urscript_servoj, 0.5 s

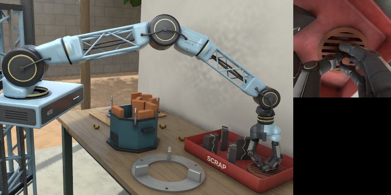R joints -22 70 -15 55 13 50 22, 949 221 39, 12 -3 -99, 97 -23 12, 13, tips 0 -12 173, 30 1 172, 0 24 180, -30 2 173. Torso joints 481. Base. Camera 679 -915 576, -19 95 -26, 98 21 5
servoj([-0.3788, 1.2218, -0.2621, 0.9634, 0.2345, 0.8747, 0.3908])
rq_move(233)
set_thumb([0.000, -0.012, 0.173])
set_index([0.030, 0.001, 0.172])
set_middle([0.000, 0.024, 0.180])
set_ring([-0.030, 0.002, 0.173])
set_torso([0.481])
set_base([0.000, 0.000, 0.0000])

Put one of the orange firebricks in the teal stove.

servoj([-0.3684, 1.1785, -0.2580, 0.9239, 0.2258, 0.9890, 0.3899])
rq_move(198)
set_thumb([0.000, -0.029, 0.176])
set_index([0.030, 0.025, 0.178])
set_middle([0.000, 0.028, 0.178])
set_ring([-0.030, 0.025, 0.178])
set_base([0.000, 0.000, -0.0002])
